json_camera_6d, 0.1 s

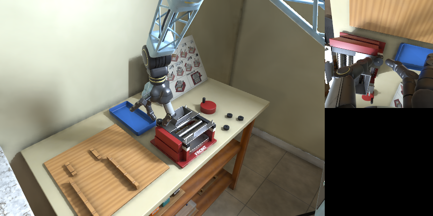R -13 44 903, 2 81 59, -79 -35 51, 36, tips 0 -31 176, 30 124 157, 0 28 178, -30 125 157. Base. Camera 697, -3 -81 -59
{"arm": {"position": [-0.013, 0.044, 0.903], "rotation": [-0.614, 0.480, -0.627, -0.789, -0.348, 0.506], "gripper": 0.036, "thumb": [0.000, -0.031, 0.176], "index": [0.030, 0.124, 0.157], "middle": [0.000, 0.028, 0.178], "ring": [-0.030, 0.125, 0.157]}, "base": [0.000, 0.000, 0.000]}

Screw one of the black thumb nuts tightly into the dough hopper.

{"arm": {"position": [-0.013, 0.045, 0.904], "rotation": [-0.616, 0.479, -0.626, -0.787, -0.349, 0.508], "gripper": 0.027, "thumb": [0.000, -0.025, 0.176], "index": [0.030, 0.124, 0.158], "middle": [0.000, 0.024, 0.178], "ring": [-0.030, 0.124, 0.157]}, "base": [0.000, 0.000, 0.000]}
